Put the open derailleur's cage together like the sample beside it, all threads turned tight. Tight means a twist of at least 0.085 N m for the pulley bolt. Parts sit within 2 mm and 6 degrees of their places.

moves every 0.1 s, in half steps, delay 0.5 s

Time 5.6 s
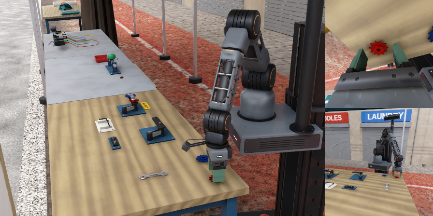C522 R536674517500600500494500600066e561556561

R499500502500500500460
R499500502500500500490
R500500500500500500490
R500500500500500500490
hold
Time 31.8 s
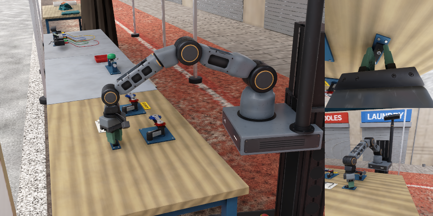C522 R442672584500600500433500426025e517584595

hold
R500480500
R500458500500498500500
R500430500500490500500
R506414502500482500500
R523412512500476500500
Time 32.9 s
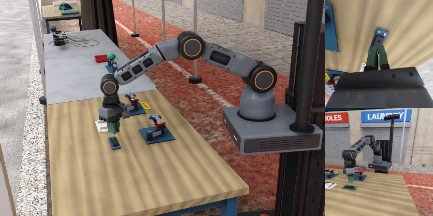C522 R443656584500600500440500420007e522574596

R601500544501478498500
R600502543500476500500
R591512538500476500500
R575524533501478498500
R546530521501484498500
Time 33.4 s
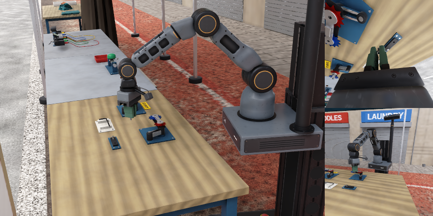C522 R464648594499600500459500409007e539554602

R520530509500490500500
R506524502500494500500
R502516501
hold
hold
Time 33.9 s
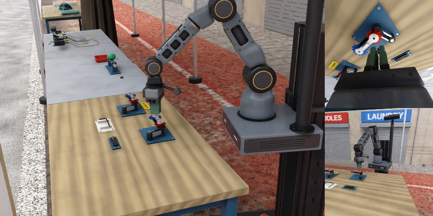C522 R487651604500600500479500402007e551546605

hold
R498502499
R498504499
R498506499
R500508500
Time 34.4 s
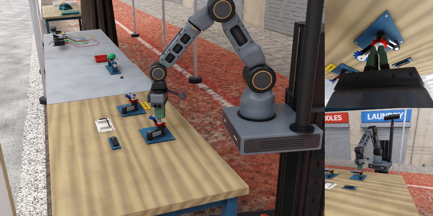C522 R489656605500600500482500402007e549547605

R500508500
R500510500
R500512500
R500512500
hold
hold
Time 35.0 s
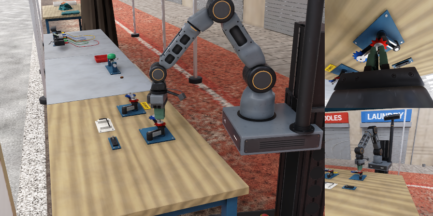C522 R488657605500600500482500402007e548548605

R500500500500512500500
R500500500500528500500
R500500500500562500500
R500500500500594500500
R500500500500610500500
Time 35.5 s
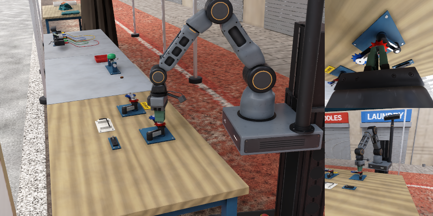C522 R488659604500600500482500402007e547548605

R500500500498612499500
R500500500498612499500
R500500500498614499500
R500500500500614500500
R500500500500612500500
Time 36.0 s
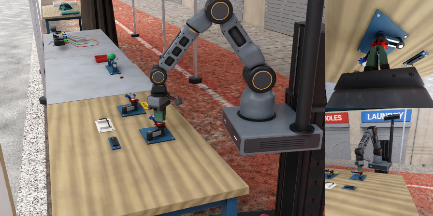C522 R488659604500600500436500423007e547548605

R500500500498614499500
R500500500498614499500
R502500501498614499500
R502500501501612498500
R502500501501614498500
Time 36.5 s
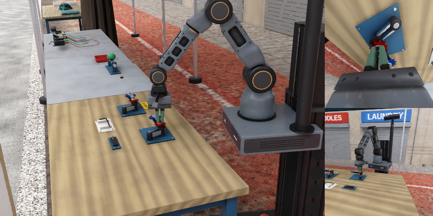C522 R488659604500600500401500514007e547548605

R502500501498614499500
R502500501498614499500
R502500501500614500500
R502500501501612498500
R502500501498612499500
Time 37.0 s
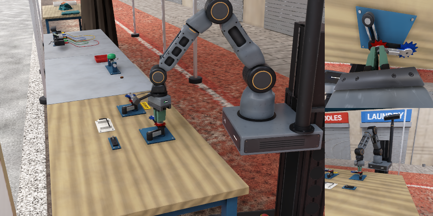C522 R488659604500600500460500592007e547548605

R500500500498614499500
R500500500500614500500
R500500500500614500500
R500500500500614500500
R500500500498612499500
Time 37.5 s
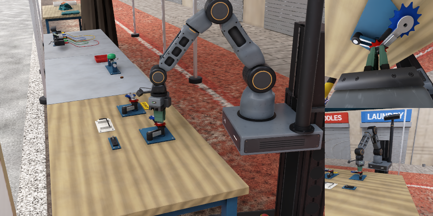C522 R488659605500600500557500582007e547548605

R500500500498614499500
R500500500500612500500
R500500500500614500500
R500500500500614500500
R500500500500608500500
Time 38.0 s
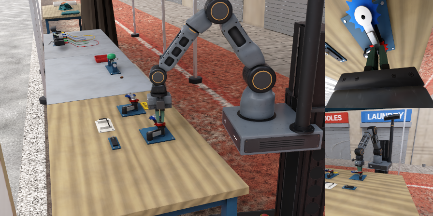C522 R488659605500600500599500484007e547548605

R500500500500580500500
R500500500500548500510
R500500500500524500505
hold
hold
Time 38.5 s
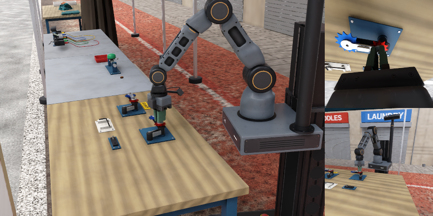C522 R488660605500600500548500412007e547548605

R500498500500496500500
R500496500500486500500
R500494500500472500500
R500494500500440500500
R499498502500408500500
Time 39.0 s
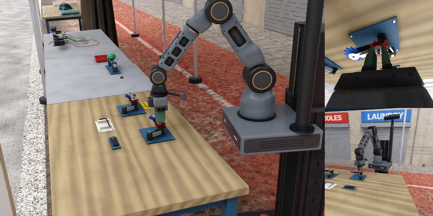C522 R488660605500600500517500402017e547548605

R499500502500390500500
R500500500500390500500
R500500500500390500500
R500500500500388500500
R500500500500388500500
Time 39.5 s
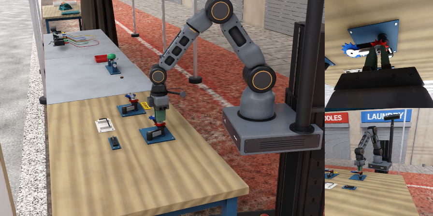C522 R488658605500600500547500412012e547548605

R498500499500388500500
R500500500500388500500
R500500500500388500500
R500500500500388500500
R500500500499388502500
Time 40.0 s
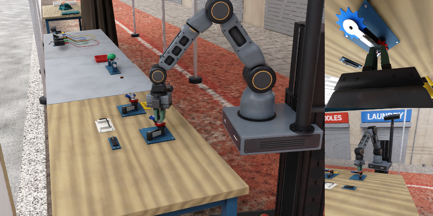C522 R488659605500600500600500492012e547548605

R500502500499388502500
R500500500502390501500
R500500500502390501500
R500500500500388500500
R500500500500388500500
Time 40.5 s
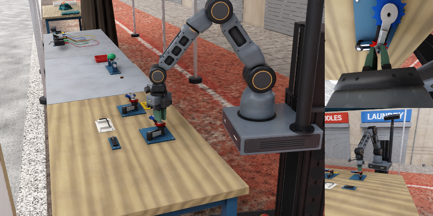C522 R488659605500600500560500580012e547548605

R500500500500388500500
R500500500502388501500
R500500500502388501500
R500500500500390500500
R500500500500390500500
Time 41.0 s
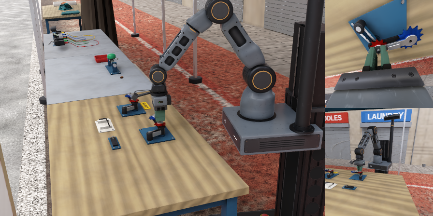C522 R488659605500600500466500594012e547548605

R499500502500388500500
R500502500500394500500
R500502500500422500500
R500504500500454500487
R500502500500480500500
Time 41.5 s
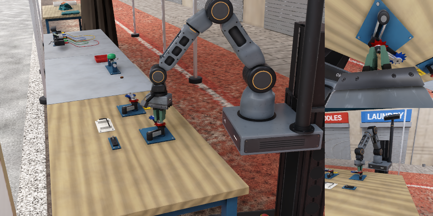C522 R488659605500600500402500522012e547548605

R500502500500492500500
hold
hold
hold
hold
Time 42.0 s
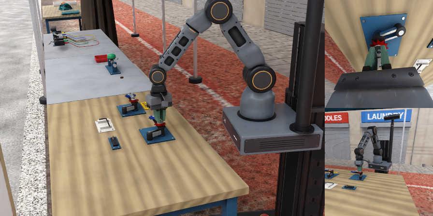C522 R488659605500600500411500454012e546548606

hold
hold
R500500500500512500500
R500500500500530500500
R500500500500562500500
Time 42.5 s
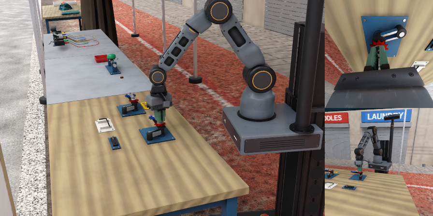C522 R488659605500600500412500453007e546548605

R500500500500592500500
R500500500500608500500
R500500500500612500500
R500500500500612500500
R500500500500612500500
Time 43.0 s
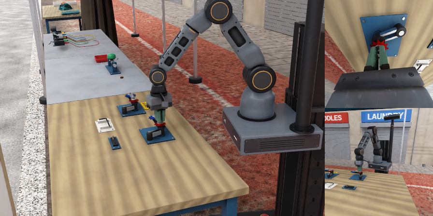C522 R488659605500600500406500466007e547548605

R500500500500612500500
R500500500498610499500
R500500500498612499500
R500500500500610500500
R500500500500612500500
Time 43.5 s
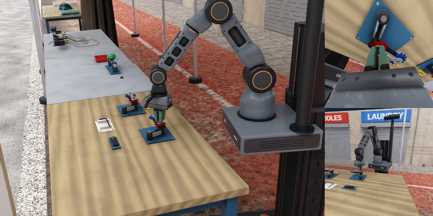C522 R488660605500600500419500558007e547548605

R499500502500608500500
R499500502500582500500
R499500502500554500500
R499500502500540500500
R499500502500538500500
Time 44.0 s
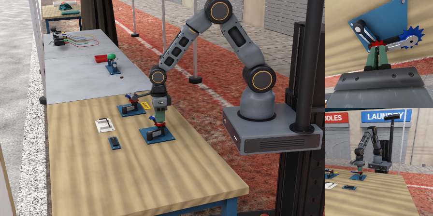C522 R488660605500600500504500600007e547548605

R499500502500536500500
R499500502500542500500
R499500502500566500500
R499500502500594500500
R499500502500608500500
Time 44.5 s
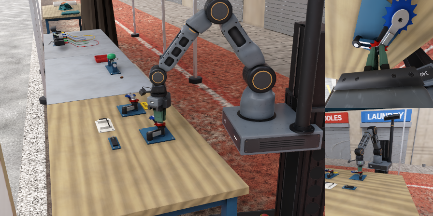C522 R488660604500600500561500579007e546548605

R499500502500610500500
R499500502500610500500
R499500502500612500500
R499500502500612500500
R499500502500612500500
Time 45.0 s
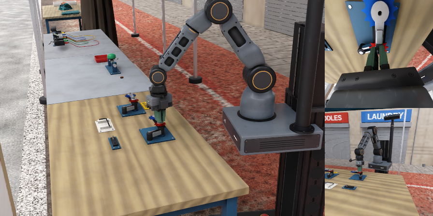C522 R488660604500600500595500531007e546548605

R499500502500612500500
R500500500500606500500
R500500500500578500500
R500500500500546500510
R500500500500522500505
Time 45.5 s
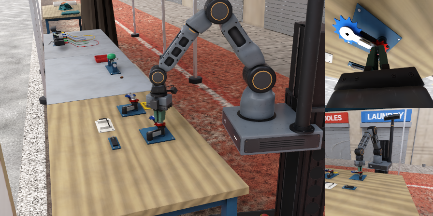C522 R488660604500600500571500429007e546548605

hold
hold
R500498500500498500500
R500496500500488500500
R500492500500470500500
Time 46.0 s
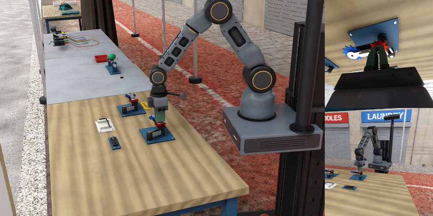C522 R488660605500600500519500402007e546548605

R500494500500438500500
R499498502500408500500
R499500502500392500500
R500500500500388500500
R500500500500390500500
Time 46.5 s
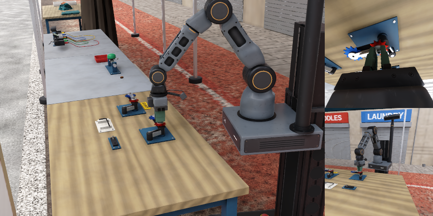C522 R488659605500600500523500403012e547548605

R500500500500390500500
R500500500500388500500
R500500500500388500500
R500500500500388500500
R500500500500388500500
